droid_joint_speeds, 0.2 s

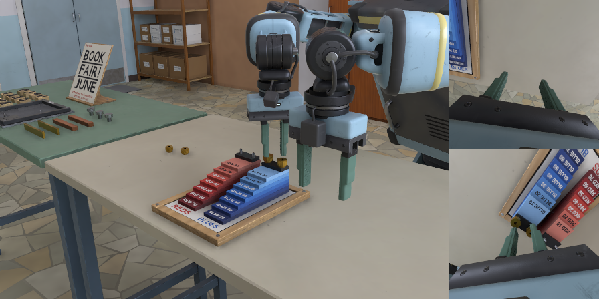R joints 125 -5 -104 60 -74 83 -7, 550 62 108, 0 -1 -100, 94 -35 0, 26. L joints 124 42 -98 74 97 -90 52, 600 311 136, 0 -1 -100, -33 94 -1, 66. Torso joints 425. Base. Camera 994 852 434, -36 -87 -33, -92 40 -5

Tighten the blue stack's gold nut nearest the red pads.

[-0.07, 0.12, 0.14, 0.11, -0.18, 0.06, -2.00, 0.76, 0.00, 0.00, 0.00, 0.00, 0.00, 0.00, 0.00, 0.40, 0.000, 0.000, 0.000, 0.00]
